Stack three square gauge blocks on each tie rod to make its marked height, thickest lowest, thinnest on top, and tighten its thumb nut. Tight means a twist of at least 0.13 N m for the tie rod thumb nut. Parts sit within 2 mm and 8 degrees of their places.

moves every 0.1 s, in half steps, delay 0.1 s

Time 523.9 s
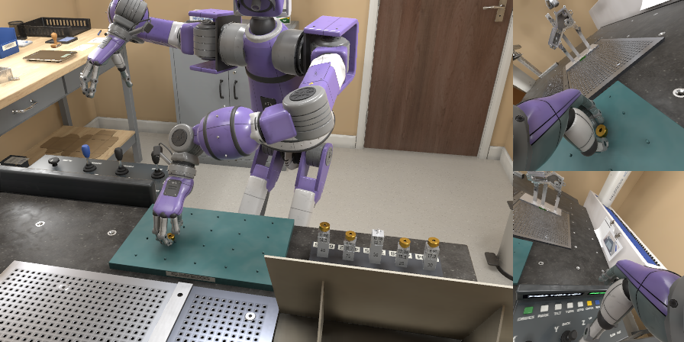C529 R400607556500600500427500432096t515488623i521606624m504606625r487607622e399584642 L449667468500600500530500595027t515474624i524432625m507432625r490460566e529596479

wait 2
L500502500t500496500i500505500m500504500
hold
L500502500i500505500m500504500
Lt500497500i500505500m500504500
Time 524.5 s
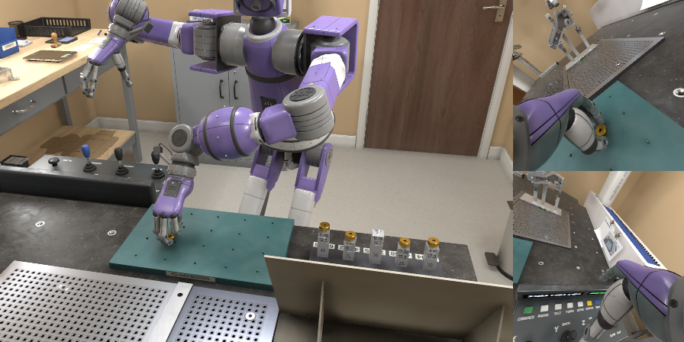C529 R400607556500600500427500432096t515488623i521606624m504606625r487607622e399584642 L450667468500600500530500595019t515471624i524437625m507436625r490460566e529596479

Lt500497500i500505500m500504500
Li500501500m500504500
Lt500502500m500505500
Lt500498500i499503499m499501500
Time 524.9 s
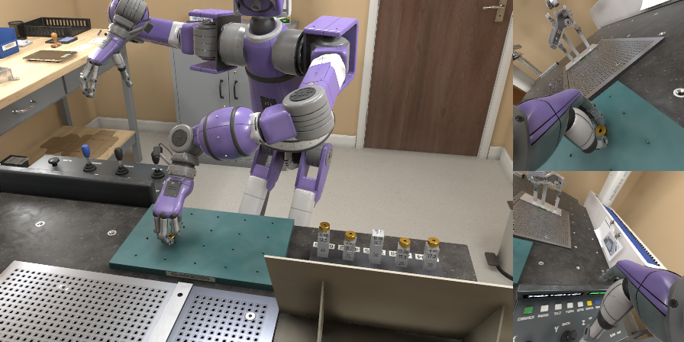C529 R400607556500600500427500432096t515488623i521606624m504606625r487607622e399584642 L450667468500600500530500595017t515471624i524438626m507440625r490460566e529596479

Lt501492498i499506498m499502498r500500499
Lt501490498m499501499r500500497
Lt501489498m500502499
Lt501490497i499506499m500503499r500500497
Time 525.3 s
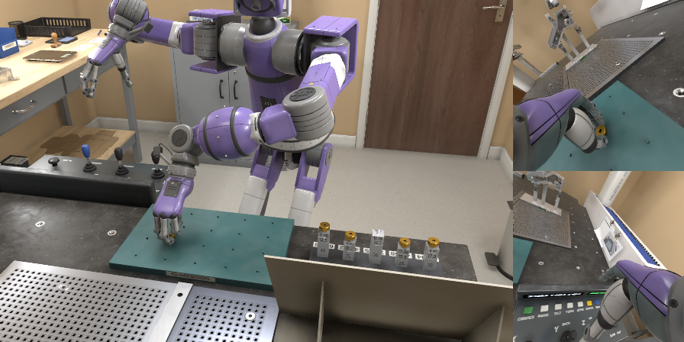C529 R400607556500600500427500432096t515488623i521606624m504606625r487607622e399584642 L450667468500600500530500595015t515469624i524440625m506440625r490460563e529596479

L500498500t501490497m500504498r500500497
L502490500t501490497i499508498m500505498
L506480499500498500500t501490497r500500497
L520468496500490500500r500499497
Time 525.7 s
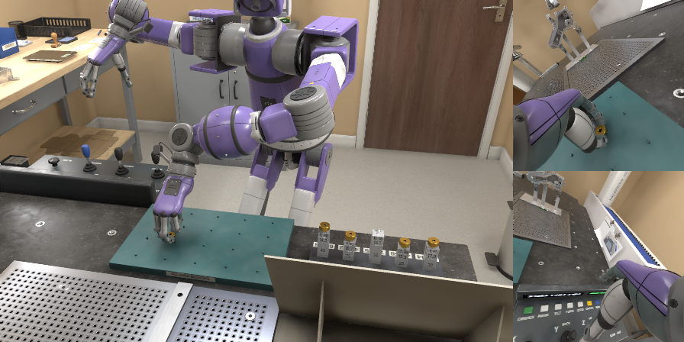C529 R400607556500600500427500432096t515488623i521606624m504606625r487607622e399584642 L450665468500600499529500596014t515469624i524440626m506440625r490460560e529595478

L538460494502480502500e525474493
L563460489500468500500t501489497r500499497e537472490
L583464484500458500500e547478490
L594472482500450500500t501487496i498508497m500505498r500499498e553486491
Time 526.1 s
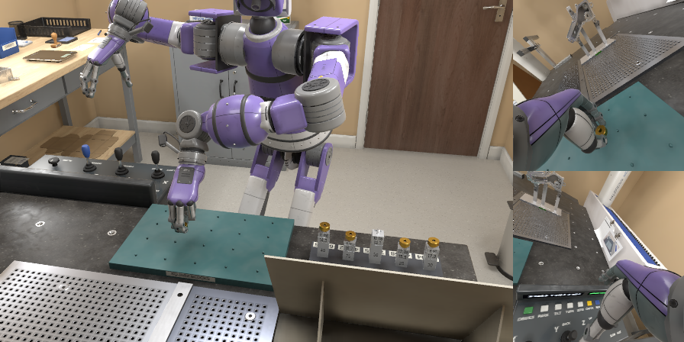C529 R400608556500600500427500432096t515488623i521606624m504606625r487607622e399584643 L463656466499600500507500600014t515469624i524440626m506440625r490458557e538590476

L596478481502448498500t502486496i498509497e552492495
L599482483502448498500r500499499e554494496
L599482483500448498500e557494498
L601484482500448498500e557496500
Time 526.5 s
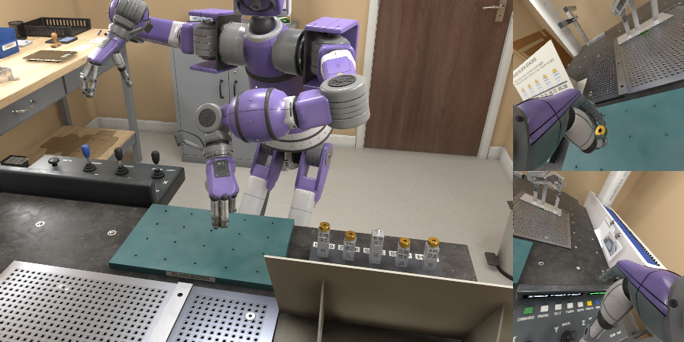C529 R400608556500600500427500432096t515488623i521606624m504606625r487607622e399584643 L485652462499600500467500595013t514469624i524440626m506440625r490457555e550589475

L598482481500448500500e560482503
L600482481502448500500e557470506
L600482481502448498500e553464509
L601484482502446498500e554470511
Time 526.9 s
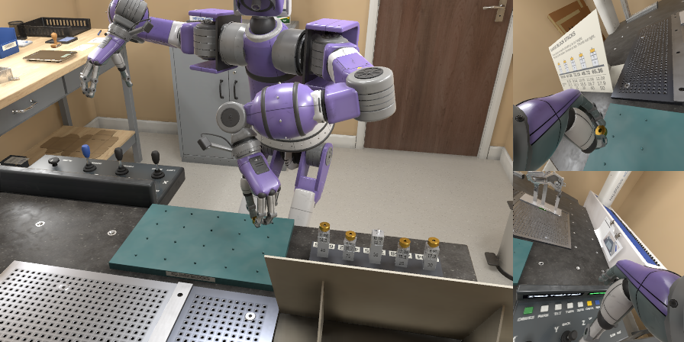C529 R400607556500600500427500432096t515488623i521606624m504606625r487607622e399584643 L507648457499600500434500575013t514469624i524440626m506440625r490457555e563583477

L599482483500448498500e556472514
L599482483500448498500e559478518
L600480481500448500500e556478521
L598484481502448500500e556482523
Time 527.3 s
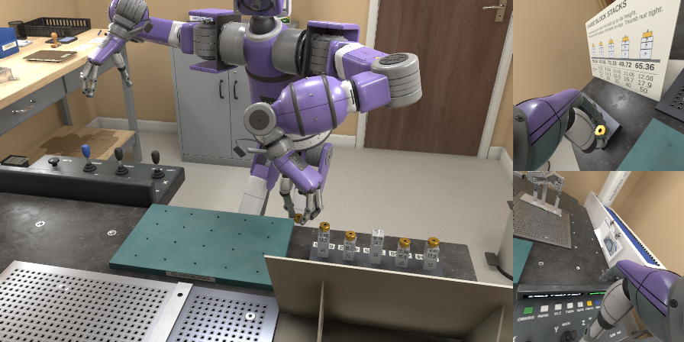C529 R400607556500600500427500432096t515488623i521606624m504606625r487607622e399584643 L528644453499600499410499544013t514469624i524440626m506440625r490457555e576578481

L600482481502448500500
L596482481500450498500
L595484484500450498500
L584484484500456500500
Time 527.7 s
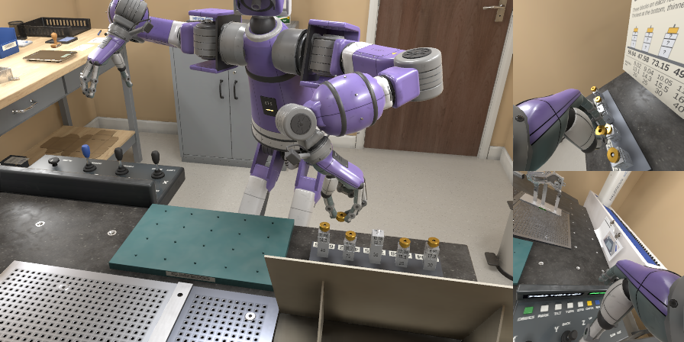C529 R400607556500600500427500432096t515488623i521606624m504606625r487607622e399584643 L550640449499600500400499505013t514469624i524440626m506440625r490457555e588578486

L575488486500462500500
L559496489500468498500
L541504493500478498500
L523508495500488498500
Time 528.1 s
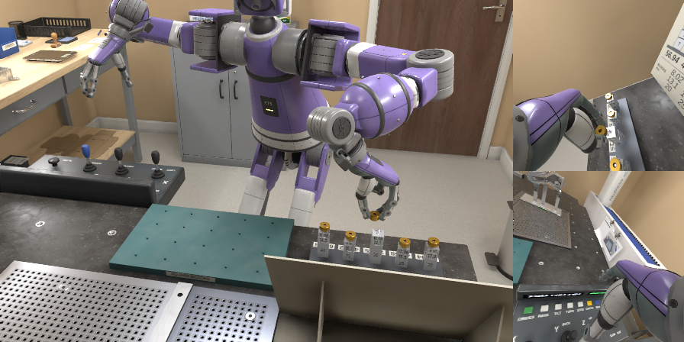C529 R400607556500600500427500432096t515488623i521606624m504606625r487607622e399584643 L563639447499600500402499481013t514469624i524440626m506440625r490457555e594580490

L510510498
hold
L500502500500500500500
Lt504486496
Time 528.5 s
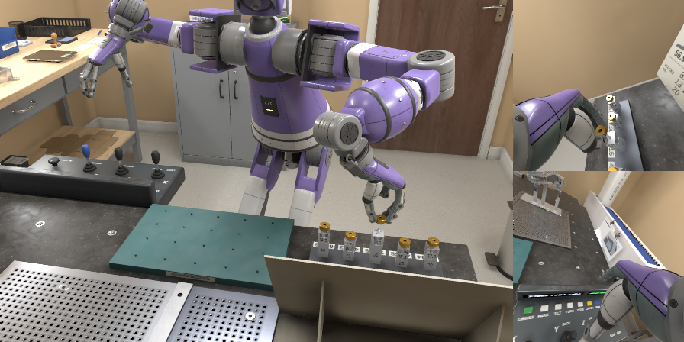C529 R400607556500600500427500432096t515488623i521606624m504606625r487607622e399584643 L565640446500600499402500479013t514469624i524440626m506440625r490457555e594580490

hold
hold
L500502500
L500508500e500494500
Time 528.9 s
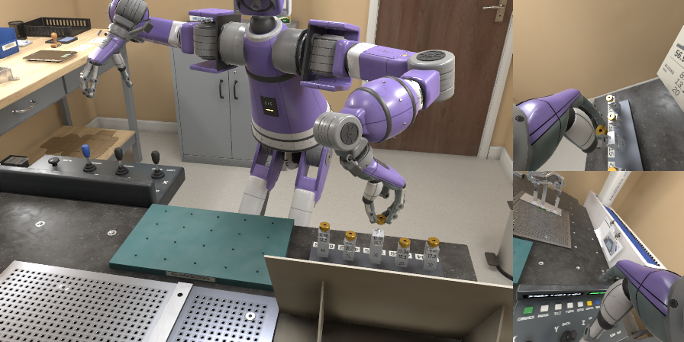C529 R400607556500600500427500432096t515488623i521606624m504606625r487607622e399584643 L565640446500600499402500479014t516469624i524440626m506441625r490457555e594581490

L500510500
L498510498
L498512500t501486496
L500510500
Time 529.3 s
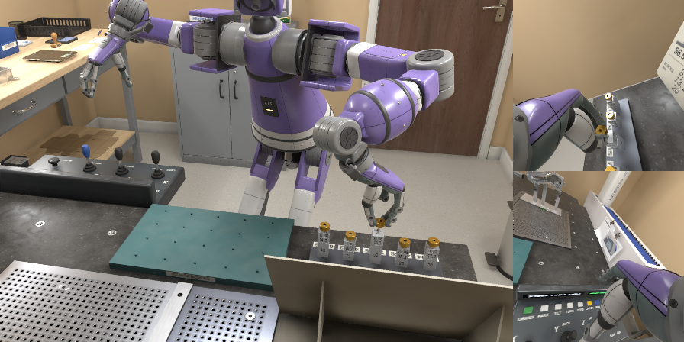C529 R400607556500600500427500432096t515488623i521606624m504606625r487607622e399584643 L564643446500600500402500479013t516469624i524440626m506441625r490457555e594580489

L500510500
L500512500
L500512500
L500510500
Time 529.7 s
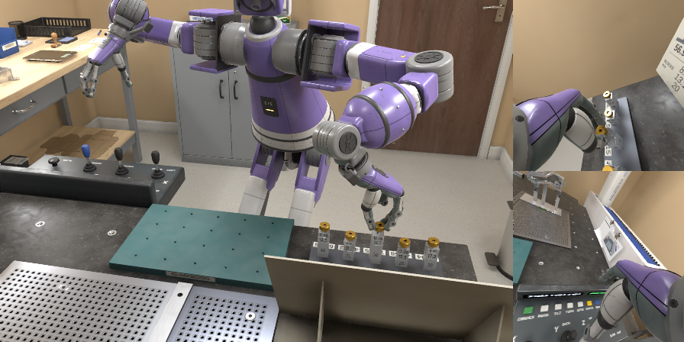C529 R400607556500600500427500432096t515488623i521606624m504606625r487607622e399584643 L564646446500600500402500479013t515469624i524440626m506441625r490457555e593581489

L500510500
L500508500t502488497i498508497m500503499
L500500500t502486496i498509497m500504499
hold
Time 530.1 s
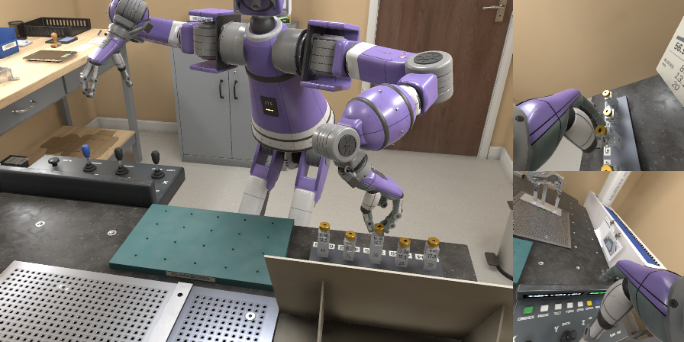C529 R400607556500600500427500432096t515488623i521606624m504606625r487607622e399584643 L564646446500600499402500479014t515469624i524441625m507441625r490457555e593581489

hold
L500500500
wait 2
L500500498500512500500
L500500498500532500500
L500500500500562500500
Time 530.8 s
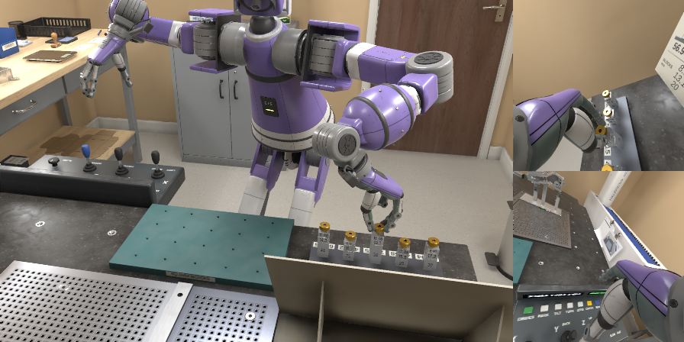C529 R400607556500600500427500432096t515488623i521606624m504606625r487607622e399584643 L564646446500600500401500486014t515469624i524440626m507441625r490457555e595581490

L500500500500588502500
L500502498500600502500t502487496
L500502498500604500500t502486496
L500500500500604500500
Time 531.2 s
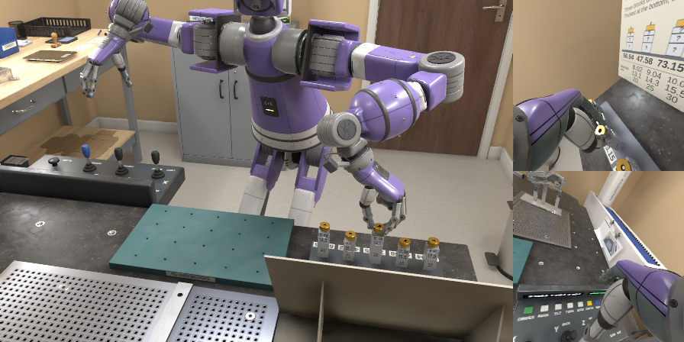C529 R400607556500600500427500432096t515488623i521606624m504606625r487607622e399584643 L564646446499600500414499551014t515469624i524441626m507441625r490457555e607585501

L500502500500602502500
L498502500500602502500
L498502500500602500500e545536584
L498502500500602500500
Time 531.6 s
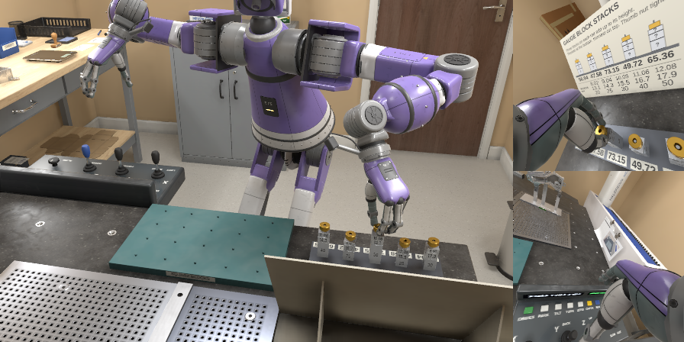C529 R400607556500600500427500432096t515488623i521606624m504606625r487607622e399584643 L564646446500600501475499597013t515469624i524440626m507440625r490457555e619591518

L498502502500600502500
L498502502500592502500e514490528
L500502502500588502500
L500502502500584502500
